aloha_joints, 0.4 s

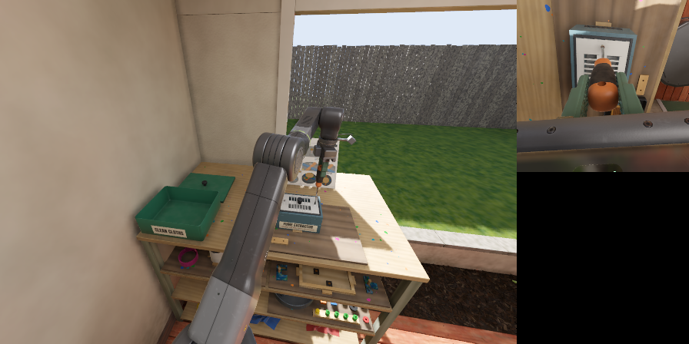R joints 51 57 24 0 99 64, 445 -585 1146, 0 1 -100, -90 43 1, 31. Torso joints 512. Camera -88 -41 1577, 77 -37 -52, -43 -90 0
[0.896, 0.997, 0.426, 0.003, 1.727, 1.119, 0.28, 0.512]

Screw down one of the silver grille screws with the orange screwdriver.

[0.897, 0.983, 0.459, 0.005, 1.699, 2.081, 0.19, 0.512]
